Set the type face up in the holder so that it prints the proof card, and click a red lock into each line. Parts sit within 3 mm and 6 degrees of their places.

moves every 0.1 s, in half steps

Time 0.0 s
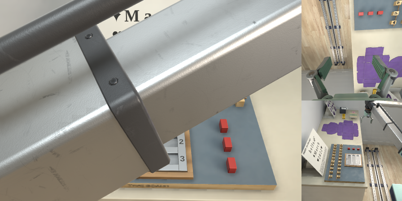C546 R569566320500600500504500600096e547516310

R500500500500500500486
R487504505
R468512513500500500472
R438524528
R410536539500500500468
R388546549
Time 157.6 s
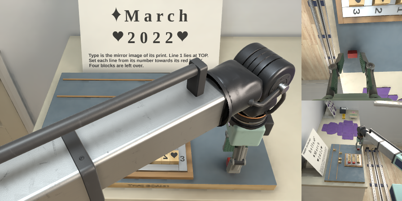C546 R539627335500600500502500600040e518571322

hold
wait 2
R501510502
R501520502
R502528503
R501528502
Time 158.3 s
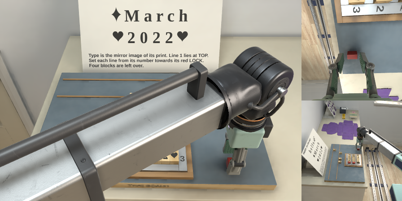C546 R539630335500600500502500600040e518573322

R501520502
R500512500
hold
hold
R500502500500500500496
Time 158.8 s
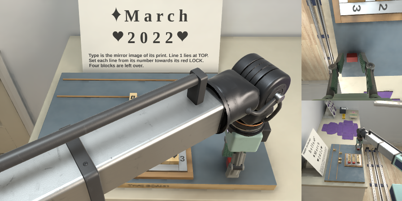C546 R539632335500600500502500600040e518575322

hold
hold
hold
R500500500500500500482
hold
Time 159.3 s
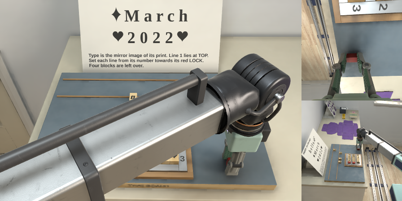C546 R539633335500600500502500600027e518575322

hold
hold
R500488500
R500466500
R483444503
R454430503
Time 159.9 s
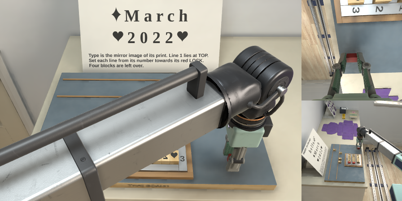C546 R538628335500600500502500600027e518572322

R417436507
R386456509
R365478509
R355494510
R352498510
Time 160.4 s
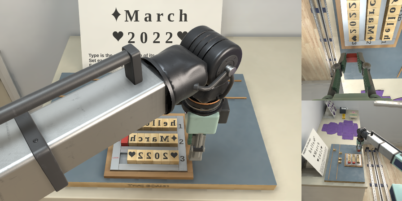C546 R516621337501600500502500600027e498565322

R350500511
R350500511
R350500511
R359506510
R375520510
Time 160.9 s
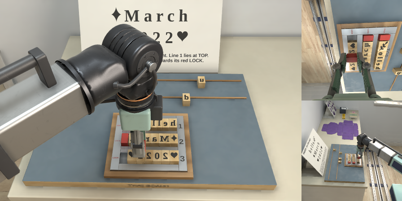C546 R488621339501600500502500600027e472565322

R408534508
R446542505
R476538502
R493526499
hold
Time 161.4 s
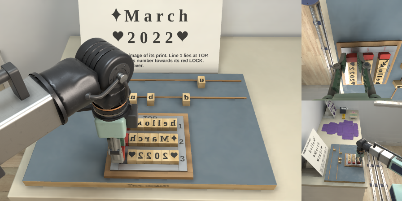C546 R479628340500600500502500600027e461571322

hold
hold
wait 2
R504502500
R507504501
R507508501
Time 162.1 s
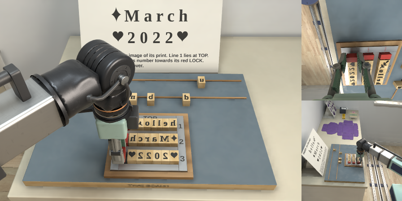C546 R480628340500600500502500600027e462571322

R505510502
R503512501
R502514499
R500514500
R500514500
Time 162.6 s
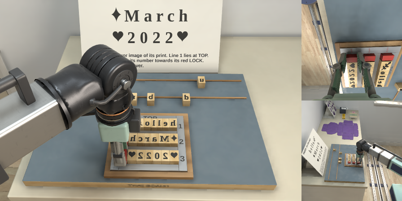C546 R480631340500600500502500600027e462573322

R500514500
R500514500
R500516500
R500518500
hold
hold
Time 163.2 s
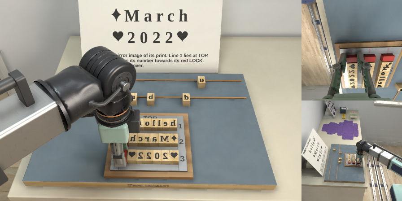C546 R480631340501600500502500600027e462574322

R500512500
R500508500
R500504500
R500500500
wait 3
R500500500498500501510
R500500500498500501507
hold
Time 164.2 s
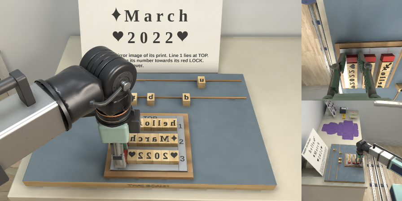C546 R480631340500600500502500600035e462574322

R500500500500500500500
R500490500
R500472500
R500444500
R500412500
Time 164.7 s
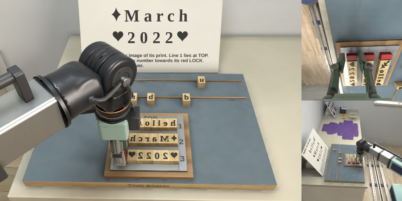C546 R480628340500600500502500600034e462571322

R498390501500500500536
R497374502
R496376505500500500540
R496384505500500500540
R497404504500500500525
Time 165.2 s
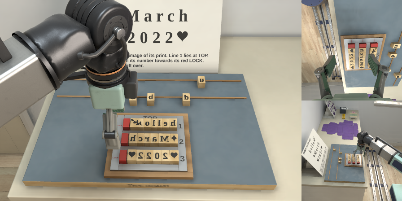C546 R480606340500600500502500600087e462553323

R497426502
R497450502
hold
hold
R500496500
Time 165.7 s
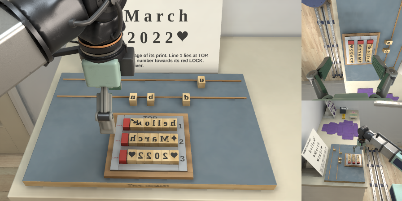C546 R479596340500600500502500600096e462544323

hold
hold
hold
hold
hold
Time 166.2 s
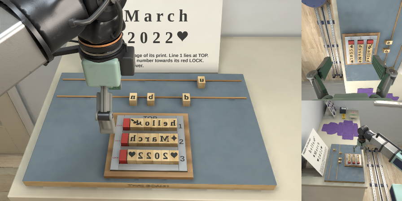C546 R479596340500600500502500600096e462544323

hold
hold
hold
hold
hold
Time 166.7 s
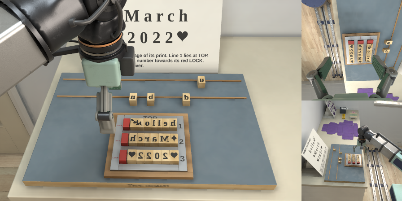C546 R479596340500600500502500600096e462544323

done
